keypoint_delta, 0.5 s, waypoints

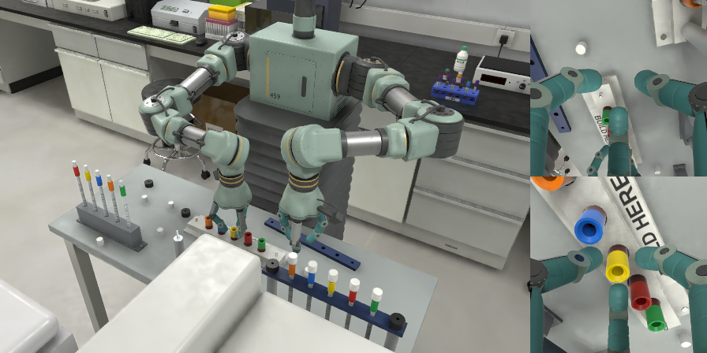R -73 770 876, 1 100 0, 100 -1 -2, 32, tips 0 -24 146, 20 12 147, -21 12 147. L 81 664 718, 0 100 0, -26 0 -97, 32, tips 0 24 147, 21 -12 147, -21 -12 147. Base. Camera 831, 1 57 82, 100 -1 0

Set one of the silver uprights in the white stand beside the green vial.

R429406561500499476499499525t500501500i500500500m500500500 L350424497524499503476499495t500500500i500500500m500500500 B500500500
